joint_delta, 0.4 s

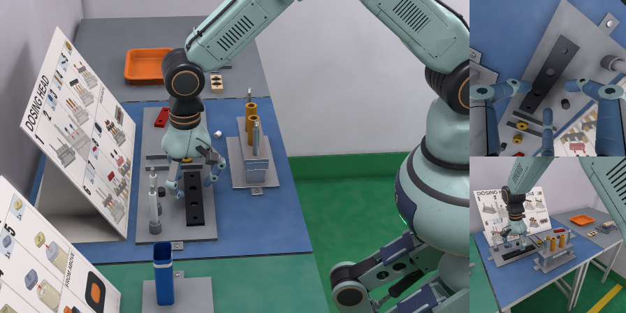R joints -8 31 92 -2 48 5, 509 72 37, -1 0 -100, 100 7 -1, 56, tips 0 -36 138, 32 18 138, -31 18 138. Torso joints 202. Camera 457 1102 811, -3 -82 -56, -100 3 1

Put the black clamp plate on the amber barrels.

R499505501498493505499t500500500i500500500m500500500
